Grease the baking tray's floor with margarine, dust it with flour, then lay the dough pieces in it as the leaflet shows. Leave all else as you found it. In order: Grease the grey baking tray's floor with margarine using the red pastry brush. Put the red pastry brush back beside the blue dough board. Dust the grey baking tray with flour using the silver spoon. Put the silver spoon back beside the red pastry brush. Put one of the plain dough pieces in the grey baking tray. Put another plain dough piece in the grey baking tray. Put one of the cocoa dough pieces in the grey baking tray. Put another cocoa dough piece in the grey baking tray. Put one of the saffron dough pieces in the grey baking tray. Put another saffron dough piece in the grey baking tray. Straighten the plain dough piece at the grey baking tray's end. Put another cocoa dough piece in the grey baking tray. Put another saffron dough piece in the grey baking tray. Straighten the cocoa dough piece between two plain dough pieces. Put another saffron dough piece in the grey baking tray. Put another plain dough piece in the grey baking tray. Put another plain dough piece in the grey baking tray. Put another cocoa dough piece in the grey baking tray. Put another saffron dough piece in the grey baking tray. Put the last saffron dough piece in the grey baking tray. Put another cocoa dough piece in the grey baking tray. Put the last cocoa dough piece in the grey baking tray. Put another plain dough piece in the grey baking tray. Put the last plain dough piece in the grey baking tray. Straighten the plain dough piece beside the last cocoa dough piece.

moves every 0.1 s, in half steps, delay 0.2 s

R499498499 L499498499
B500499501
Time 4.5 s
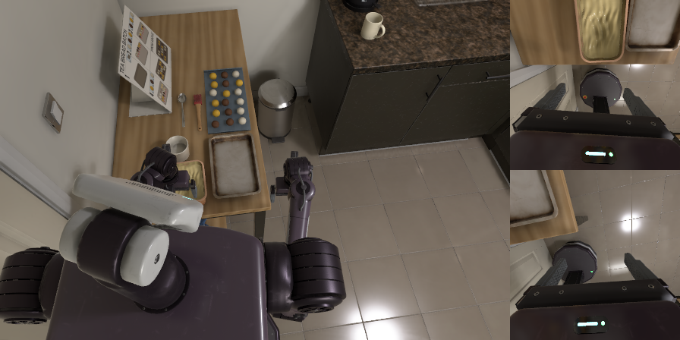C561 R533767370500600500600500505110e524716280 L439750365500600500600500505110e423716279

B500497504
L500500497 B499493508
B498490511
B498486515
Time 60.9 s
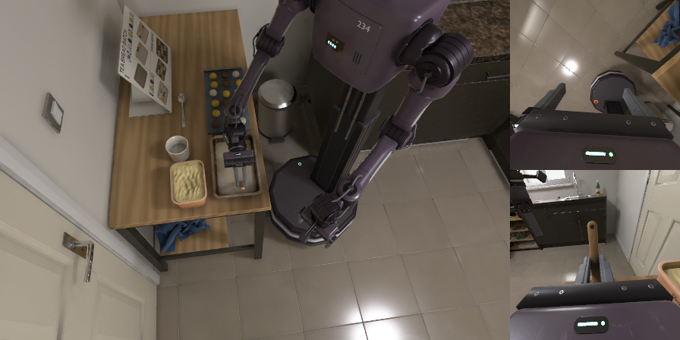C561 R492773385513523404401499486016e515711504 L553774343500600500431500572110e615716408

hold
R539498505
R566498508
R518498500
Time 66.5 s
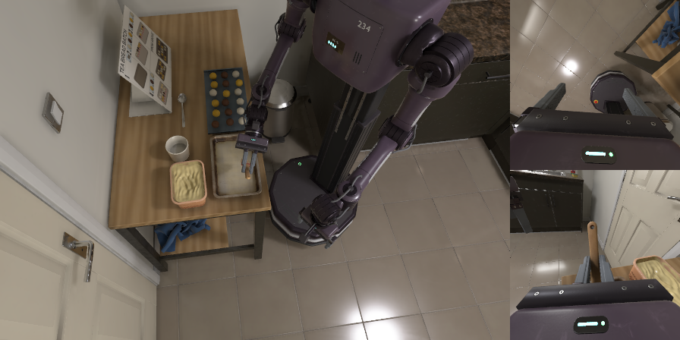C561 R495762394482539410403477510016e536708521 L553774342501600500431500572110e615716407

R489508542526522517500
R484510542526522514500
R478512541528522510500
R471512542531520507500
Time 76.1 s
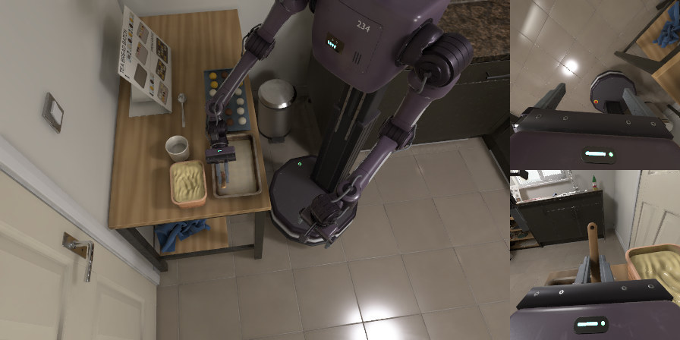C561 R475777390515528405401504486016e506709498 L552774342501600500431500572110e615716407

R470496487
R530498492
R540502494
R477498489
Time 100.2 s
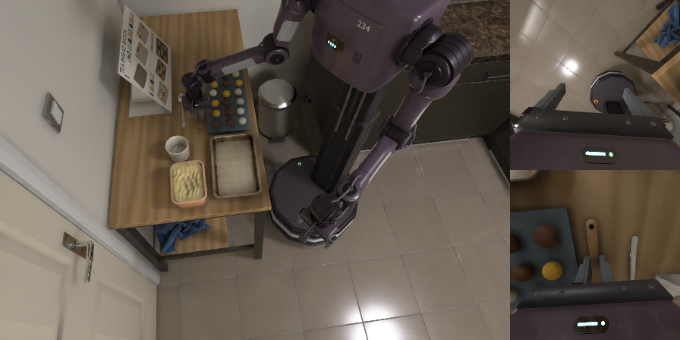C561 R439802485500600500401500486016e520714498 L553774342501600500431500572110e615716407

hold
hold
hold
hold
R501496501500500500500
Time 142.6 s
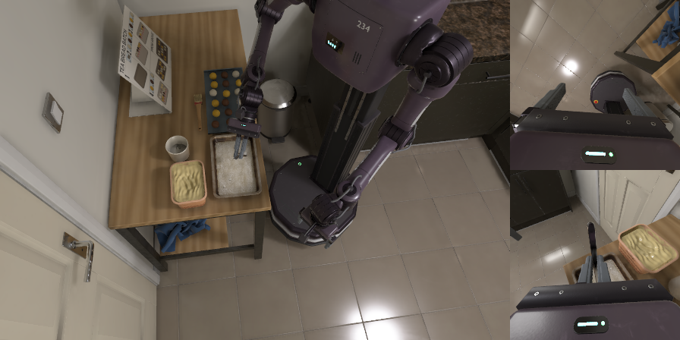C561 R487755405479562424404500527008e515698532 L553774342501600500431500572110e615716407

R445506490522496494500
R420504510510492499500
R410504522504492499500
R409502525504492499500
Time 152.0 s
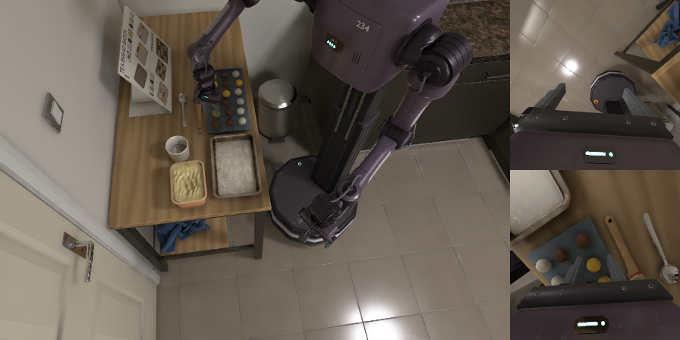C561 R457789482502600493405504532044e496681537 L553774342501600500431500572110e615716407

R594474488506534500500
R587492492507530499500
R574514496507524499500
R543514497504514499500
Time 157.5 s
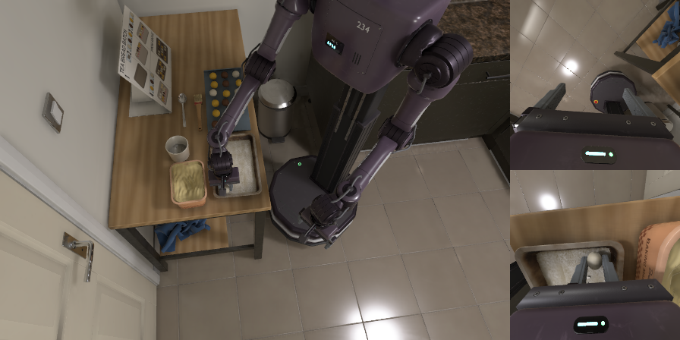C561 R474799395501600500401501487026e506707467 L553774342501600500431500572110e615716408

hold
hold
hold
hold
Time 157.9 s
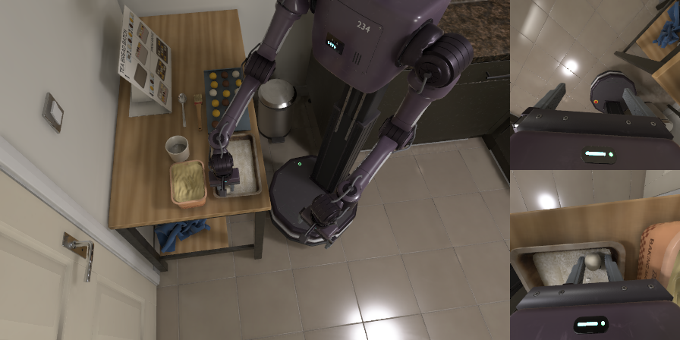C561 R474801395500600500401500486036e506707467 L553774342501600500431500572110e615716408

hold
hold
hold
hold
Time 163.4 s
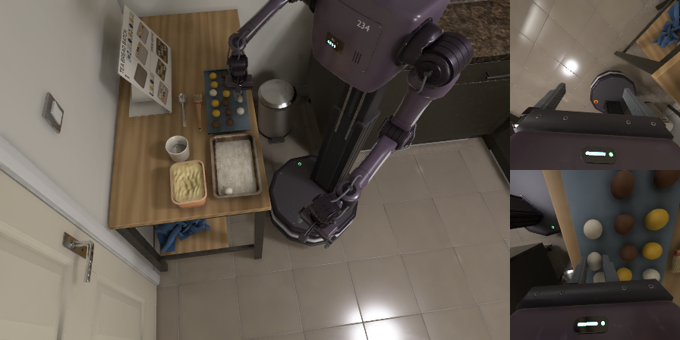C561 R484792506500600500400500492027e536685548 L553774342501600500431500572110e614716407

R490498393493514519500
R490506393495516518500
R489506395496520514500
R490506396498524510500
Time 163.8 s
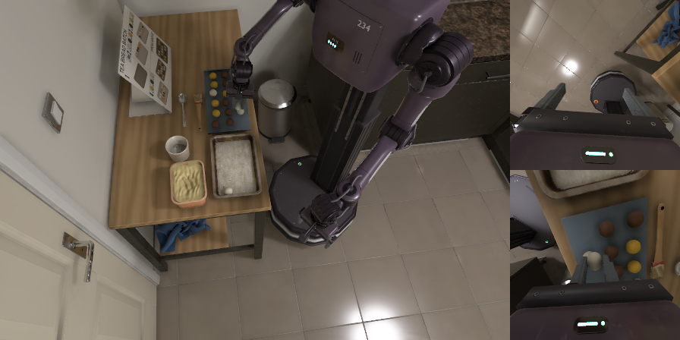C561 R482788486487599497401487502027e539689545 L553774342501600500431500572110e614716407

R490504399500526506500
R490502399501528499500
R489498397502530493500
R490494396500528492500
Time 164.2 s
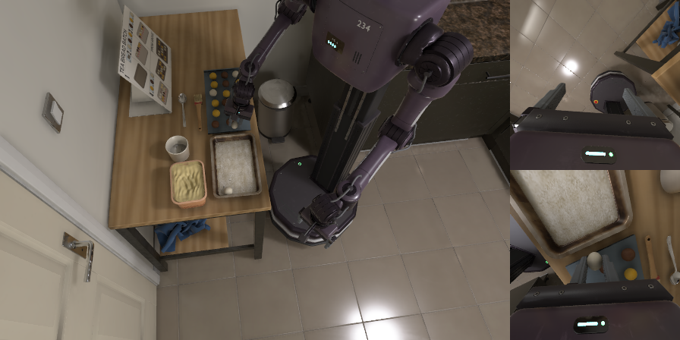C561 R479789463479598499404479520027e535701533 L553774342501600500431500572110e615716407

R489492395499524490500
R490490396498520489500
R490486396498516489500
R489486397496514487500
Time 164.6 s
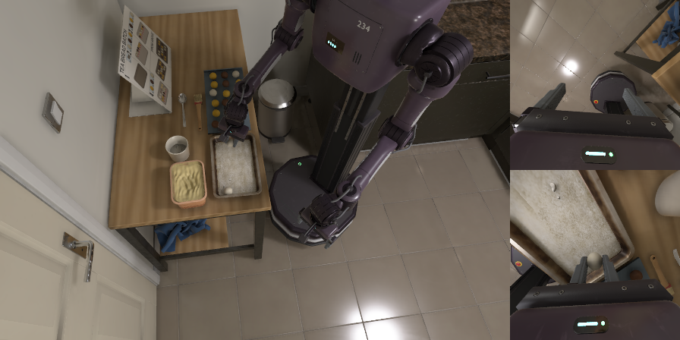C561 R476789440485599503409485539027e532712511 L553774342501600500431500572110e615716407

R487490399495512488500
R489514407493510490500
R493538423495508491500
R497554457497506494500
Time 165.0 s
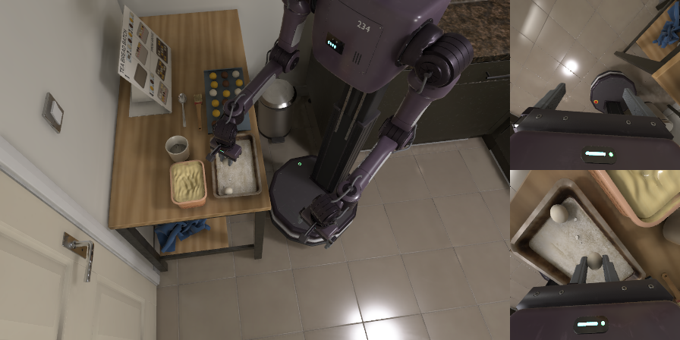C561 R473787416495600502413495550027e528716487 L553774342501600500431500572110e615716407

R499556490
R501542504
R501522507499500501509
R501508504
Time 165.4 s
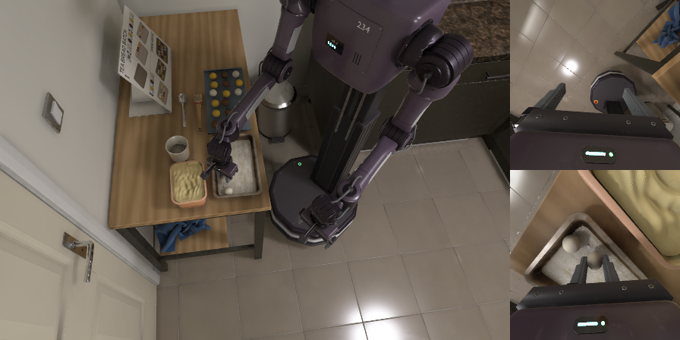C561 R472797405501600501416500554027e521714475 L553774342501600500431500572110e615716408

hold
hold
hold
hold
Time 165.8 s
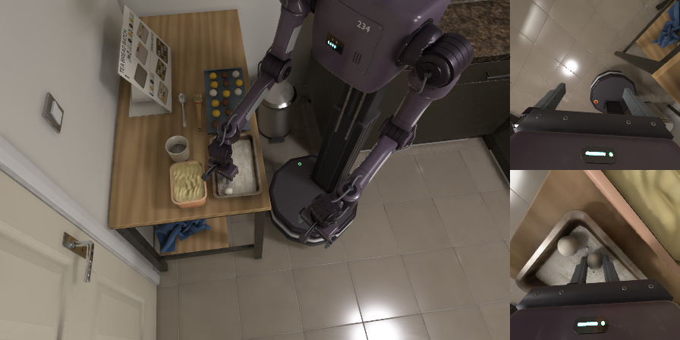C561 R472801406500600500416500554027e521714475 L553774342501600500431500572110e615716408

hold
hold
R501500501
hold
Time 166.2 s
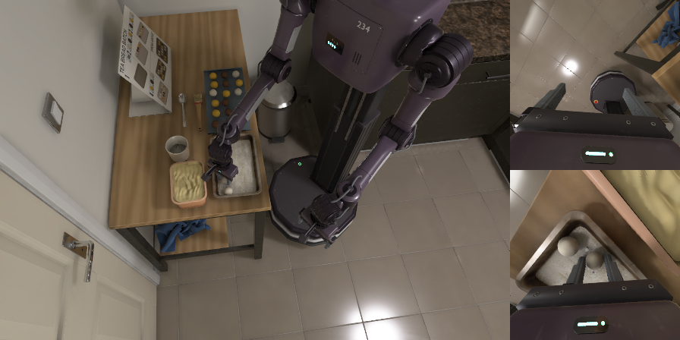C561 R472801406500600500416500554036e521714475 L553774342501600500431500572110e615716408

hold
R501492501
R501462501
R500432508
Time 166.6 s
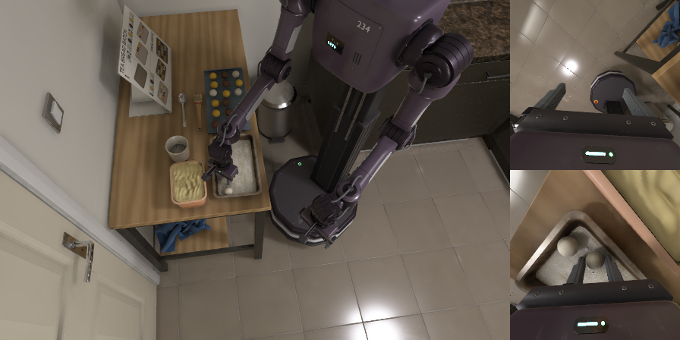C561 R472801406500600500416500554036e520713475 L553774342501600500431500572110e615716408

R495432542504500502500
R490450579510500502508
R483474604514498501500
R480490612514496498500
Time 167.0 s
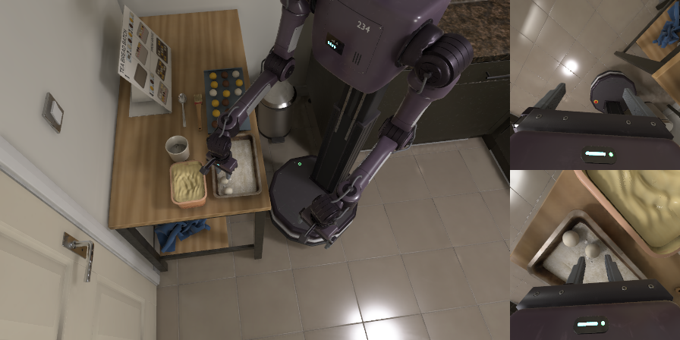C561 R472789409499600501416499554036e524715480 L553774342501600500431500572110e615716408

R481492614513494494500
R483488612509492489500
R481486608500492492500
R479486605495492497500
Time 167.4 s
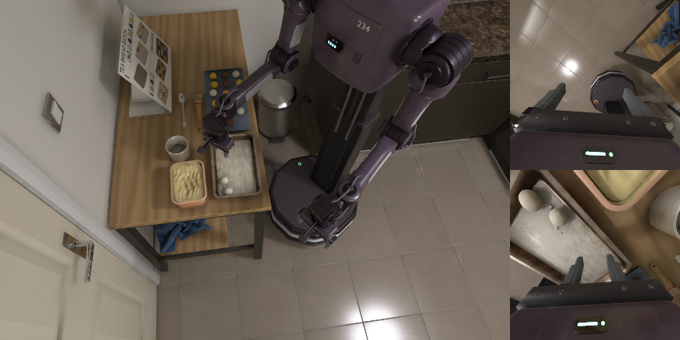C561 R467785433501599511414495551044e529716490 L553774342501600500431500572110e615716408

R477486606490494501500
R476492605488496505500
R478512595488496505500
R481528581490496504500
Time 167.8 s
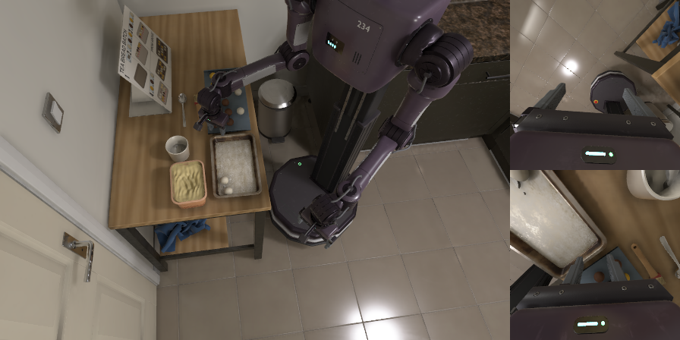C561 R462782457504600507411500546044e539716493 L553774342501600500431500572110e615716407

R489522548494498503500
R498508515
hold
R503498500501500501500
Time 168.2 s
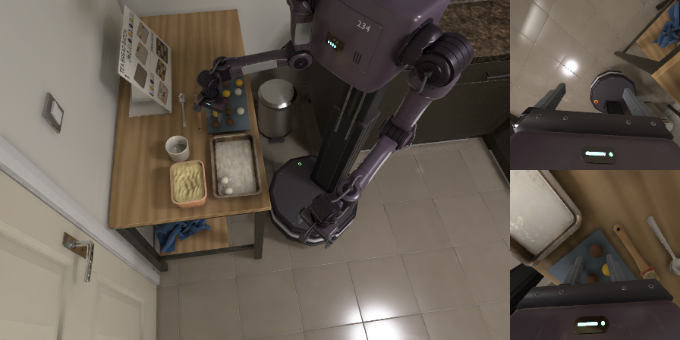C561 R458787473501600500410501543044e542716494 L553774342501600500431500572110e615716407

hold
R501504501
R501538501
R503568503
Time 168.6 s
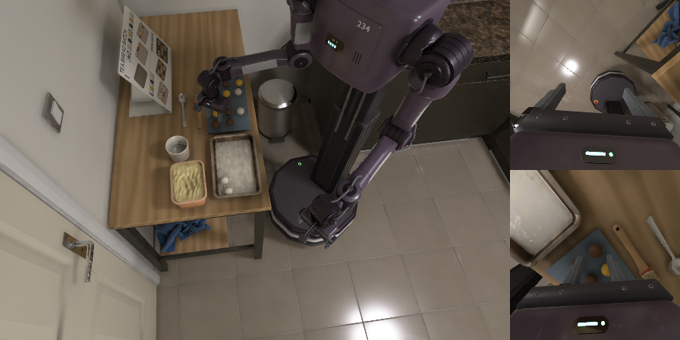C561 R458787474500600500410500543044e542716495 L553774342501600500431500572110e615716407

R503560503
R503534503
R503512500
hold
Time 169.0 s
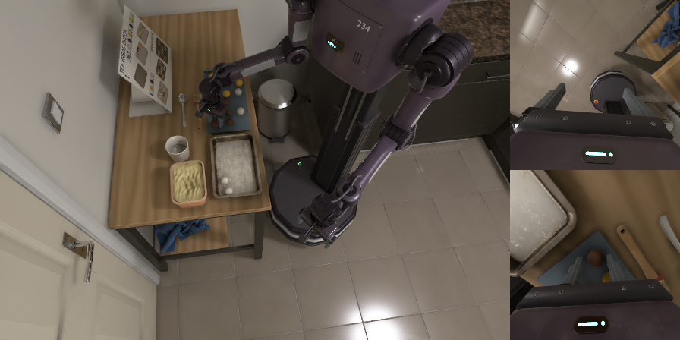C561 R458798474500600500410500543044e538715500 L553774342501600500431500572110e615716407

hold
R501498501500500500481
hold
hold
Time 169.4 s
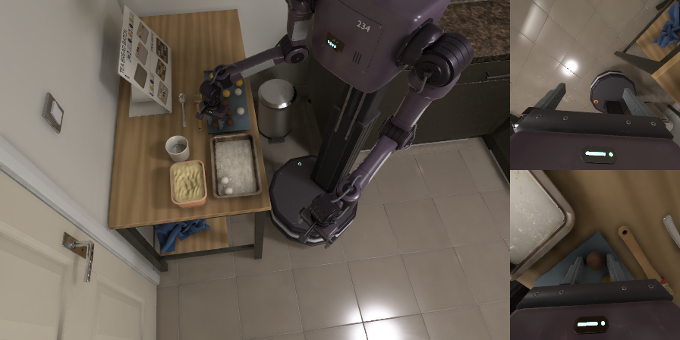C561 R459799474500600500410500543044e538715500 L553774342501600500431500572110e615716407

hold
hold
hold
hold
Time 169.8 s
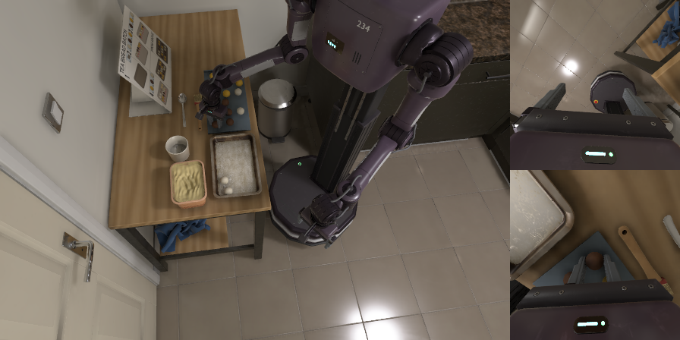C561 R458800474500600500410500543031e537715500 L553774342501600500431500572110e615716407

hold
hold
R501464499
R502432493499498501500
R510438467494492505500
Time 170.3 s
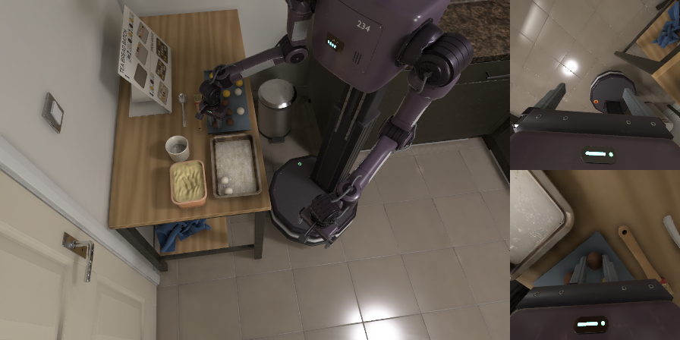C561 R458800474500600500410500543027e537715500 L553774342501600500431500572110e615716407

R515462436489484512500
R517486415491478514500
R519504408494474511500
R521510406498472510500
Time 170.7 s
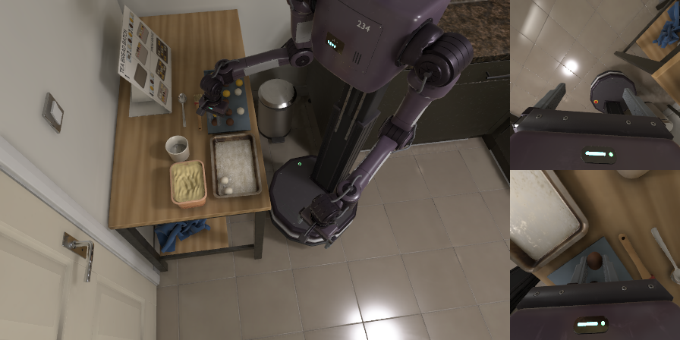C561 R460788466495600496407497537027e543715497 L553774342501600500431500572110e615716407

R522508405504472507500
R525502405508470503500
R525494408508470500500
R525484408509472495500
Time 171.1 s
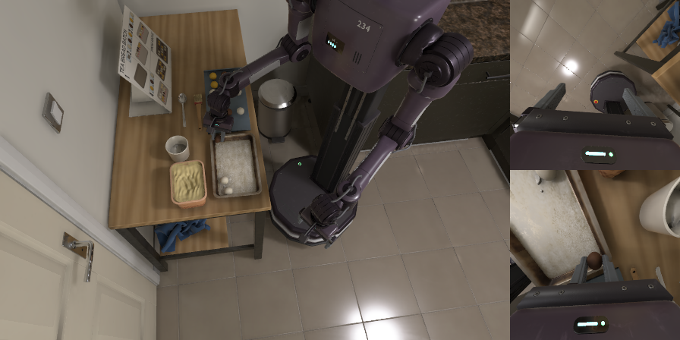C561 R464789445490599493402491517027e538715502 L553774342501600500431500572110e615716407

R525482411508474490500
R521504422505478488500
R518532439505482488500
R512550465502490493500
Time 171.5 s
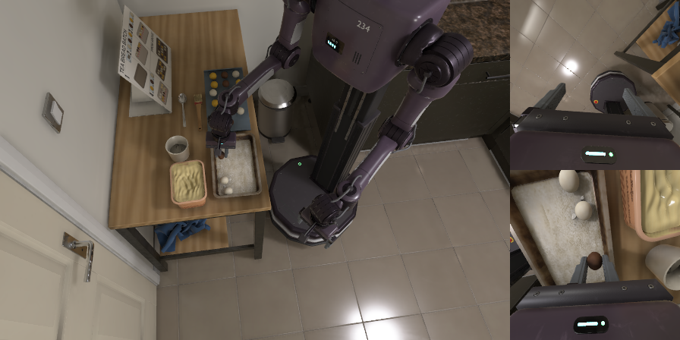C561 R469787425494600498400494495027e528716493 L553774342501600500431500572110e615716407

R503554492
R501542504
R501522504500500500509
R501508501
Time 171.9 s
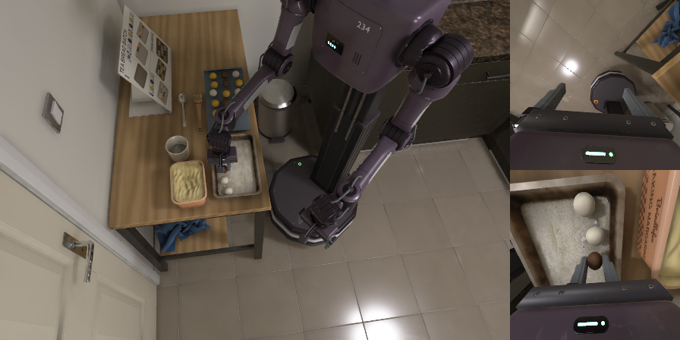C561 R471797416500600501401500487027e522715484 L553774342501600500431500572110e615716407

hold
hold
hold
hold
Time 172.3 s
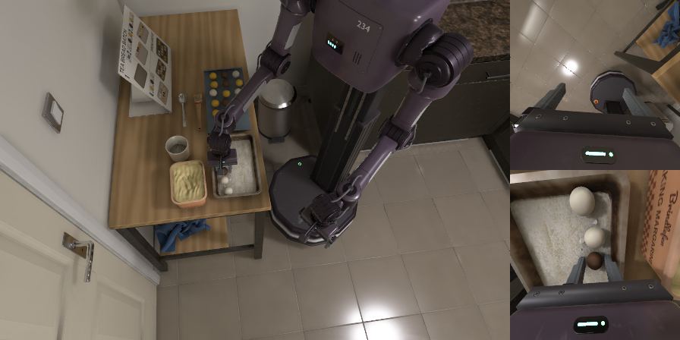C561 R471801416500600501401500486036e520714484 L553774342501600500431500572110e615716408

hold
hold
R500498503
hold
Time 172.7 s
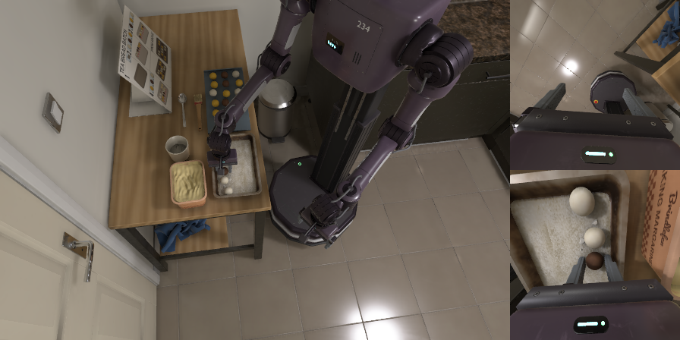C561 R471801416500600501401500486036e520714484 L553774342501600500431500572110e615716408

hold
hold
hold
hold
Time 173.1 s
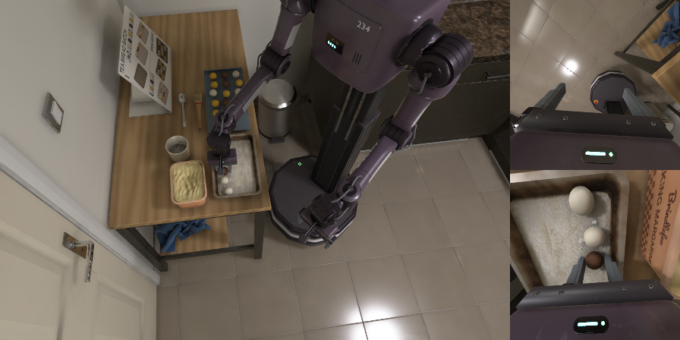C561 R471800416500600501401500486036e520714484 L553774342501600500431500572110e615716408

R501462501
R503428506499500501500
R502432536497502503500
R503454570497504505508
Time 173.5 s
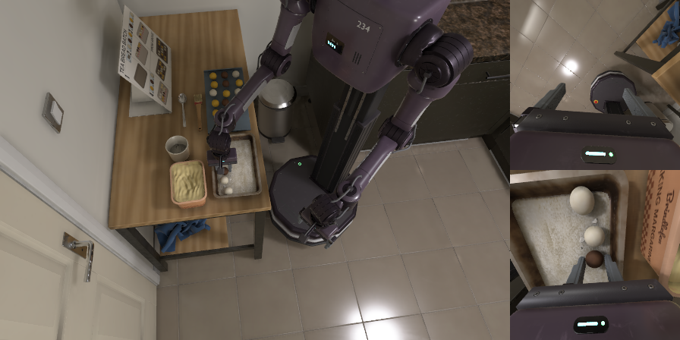C561 R471797416500600501401500487036e522715484 L553774342501600500431500572110e615716408

R502478589497504508500
R500496599497502511500
R499504603496498514500
R500504602498496515500e527476596
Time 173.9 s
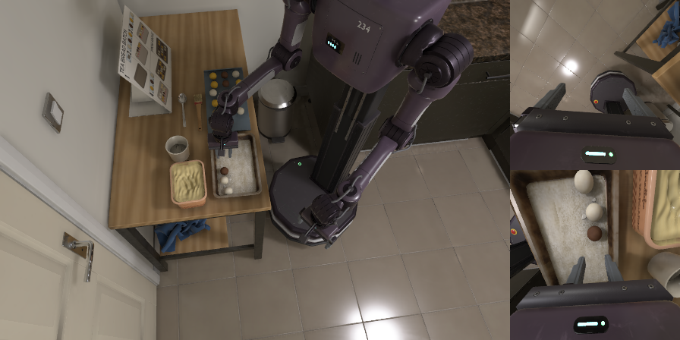C561 R471787429496600498401495489036e532716495 L553774342500600500431500572110e615716408

R506496599501496510500e536476576
R509486597503498503500
R510478595503502492500
R510478595504506483500
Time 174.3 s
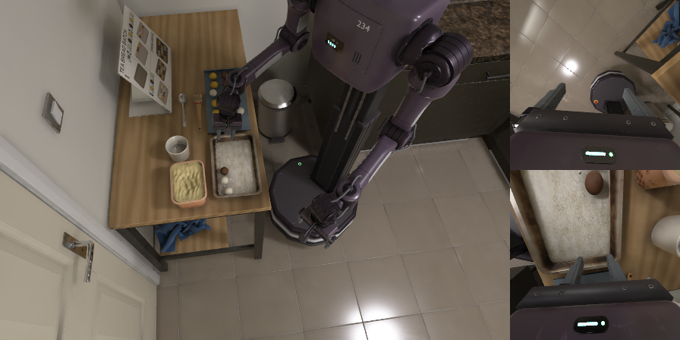C561 R471787451486599496402486487044e539711514 L553774342501600500431500572110e615716407

R514500590505508482500
R514520576504508483500
R510518544
R505506514502502496500
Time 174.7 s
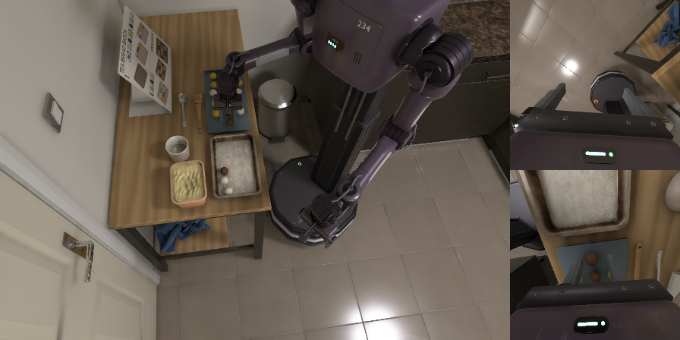C561 R473784472495600499401495490044e551712508 L553774342501600500431500572110e615716407

hold
hold
hold
hold
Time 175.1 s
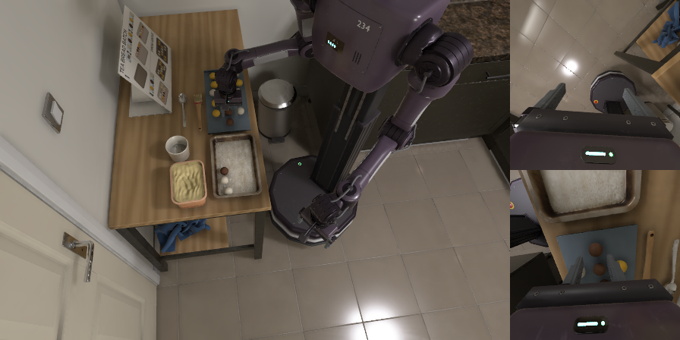C561 R474786478500600500400500492044e552712505 L553774342501600500431500572110e615716407

hold
R501500499
hold
hold
hold
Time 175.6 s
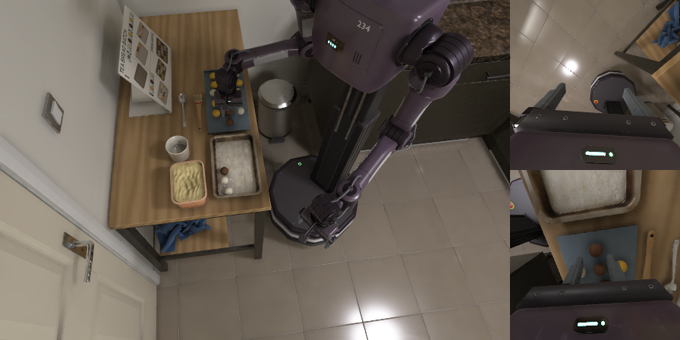C561 R474787478500600500400500492044e551712505 L553774342501600500431500572110e615716407

R500538500
R500572500
R501562504
R501534504
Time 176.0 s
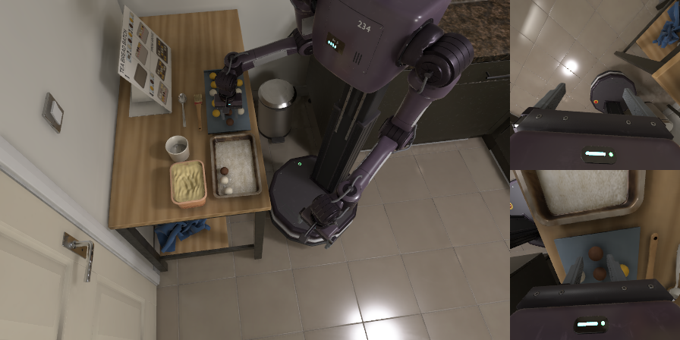C561 R474793477500600500400500492044e550712508 L553774342500600500431500572110e615716407

R501512501
R503502500
hold
R503498500500500500481
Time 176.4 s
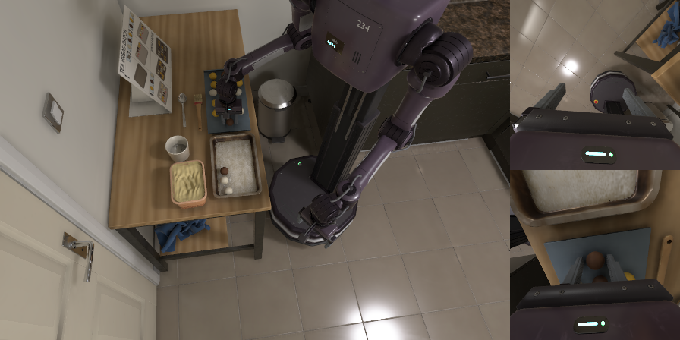C561 R474799478500600500400500493044e545711514 L553774342501600500431500572110e615716407

hold
hold
hold
hold
hold
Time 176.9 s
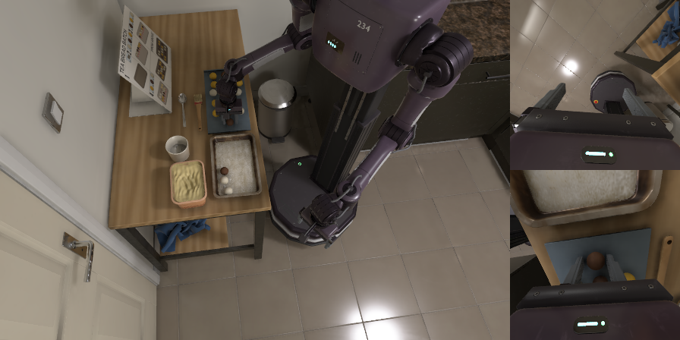C561 R474799478500600500400500492035e545711514 L553774342501600500431500572110e615716407

hold
hold
hold
R501464499
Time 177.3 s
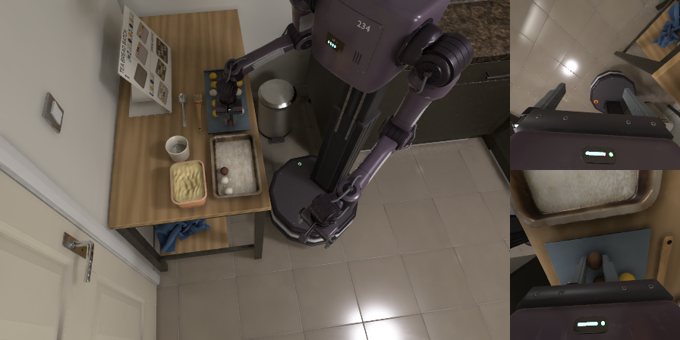C561 R474799478500600500400500492027e545711514 L553774342501600500431500572110e615716407

R500432494497500503500e533508462
R499442463491500511500
R497468428485500516500
R494492406486498520500
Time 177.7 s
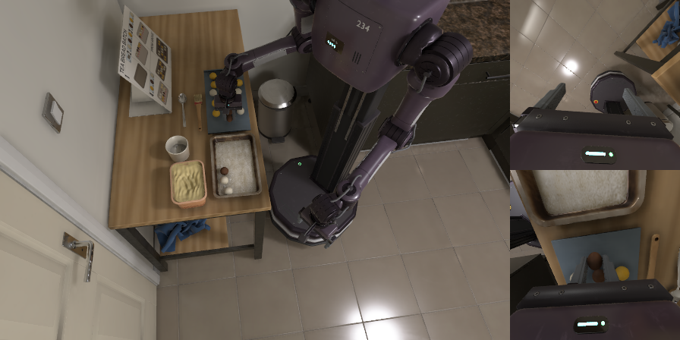C561 R474791476498600498400498493027e549712510 L553774342501600500431500572110e615716407

R490506396490498522500
R491506400503498516500
R490498405515496508500
R491486406516496494500
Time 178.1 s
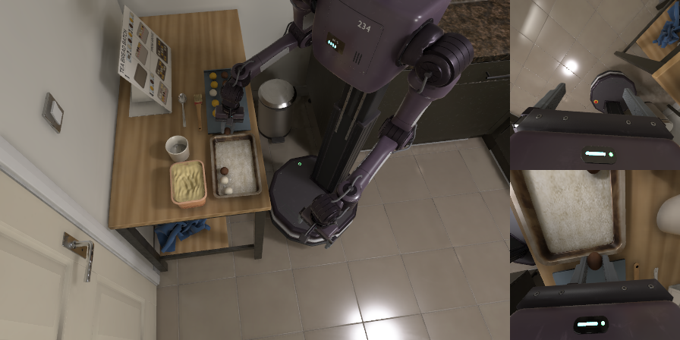C561 R472790455484598491402483492027e546710516 L553774342501600500431500572110e615716407

R494482406511496482500
R498504413506496476500
R500530431501496477500
R502548460498498486500
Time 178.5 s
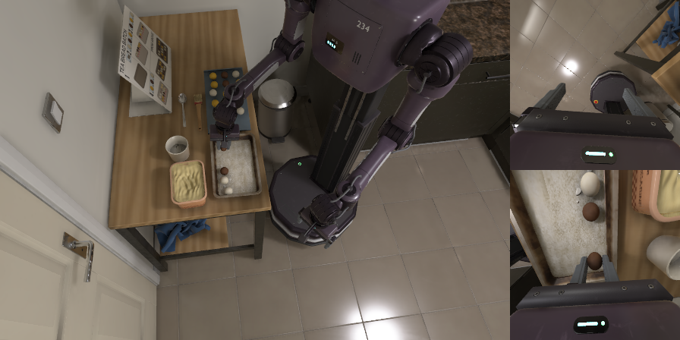C561 R470788434491600500401491488027e533715503 L553774342501600500431500572110e615716407

R502554490
R501542504
R501522504499500501509
R501508501
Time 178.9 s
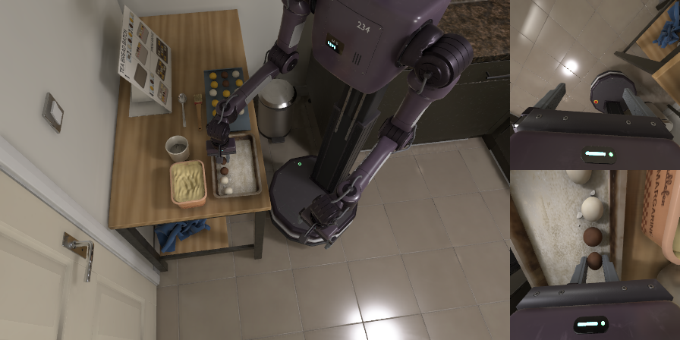C561 R470799426500600500401500487027e527716489 L553774342501600500431500572110e615716408

hold
hold
hold
hold
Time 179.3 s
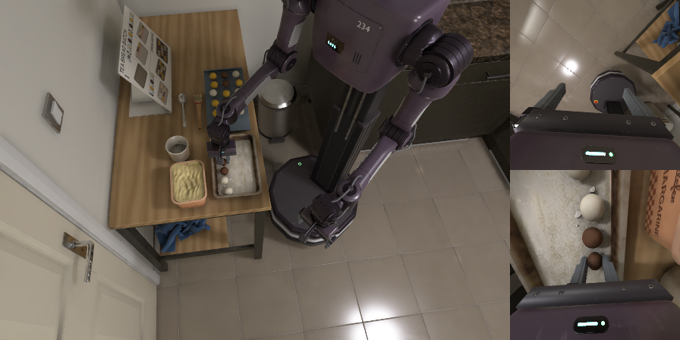C561 R470801427500600500401500487032e526716489 L553774342501600500431500572110e615716408

hold
hold
hold
R501494501
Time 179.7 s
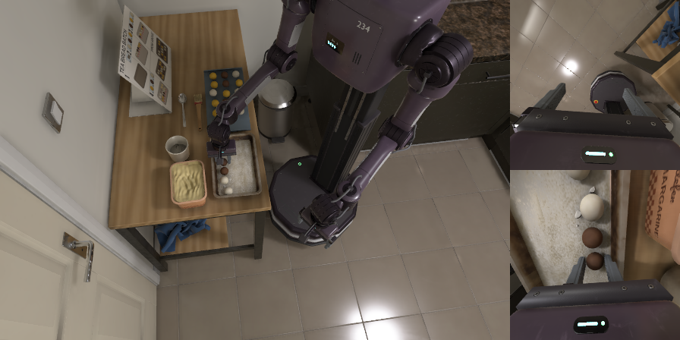C561 R470801427500600500401500487036e526716490 L553774342501600500431500572110e615716408

R501462501
R500432506501500501500
R491438538501506510500
R479460573500514521508
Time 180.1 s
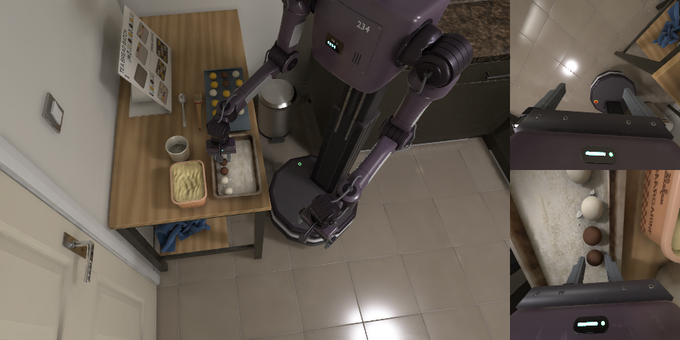C561 R469795427500600500401500487036e528716490 L553774342501600500431500572110e615716408

R469484595499520525500
R462502601497522524500e514482584
R458512600493526517500e522484558
R457510595488530511500
